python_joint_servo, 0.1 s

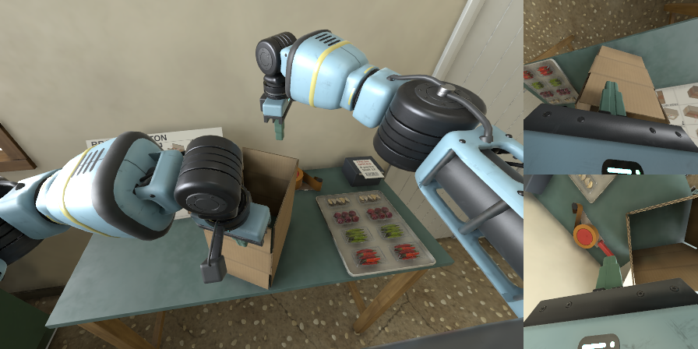R joints 110 7 -92 41 89 -95 -30, 637 -142 312, 10 -10 -99, -88 45 -13, 0. L joints 93 16 -77 119 74 -98 71, 356 -12 256, 22 -13 -97, 47 88 -2, 0. Torso joints 503. Base. Head -9 40. Camera 116 -13 618, 76 -11 -64, -15 -99 0
right.servo_j([1.928, 0.129, -1.603, 0.711, 1.548, -1.660, -0.522])
right.gripper.move(0.000)
left.servo_j([1.621, 0.277, -1.337, 2.075, 1.296, -1.713, 1.246])
left.gripper.move(0.000)
torso.move(0.503)
base.move(0.000, 0.000, 0.000)
head.move(-0.149, 0.701)

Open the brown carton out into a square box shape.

right.servo_j([1.926, 0.133, -1.603, 0.722, 1.547, -1.658, -0.519])
left.servo_j([1.621, 0.277, -1.337, 2.074, 1.296, -1.712, 1.246])
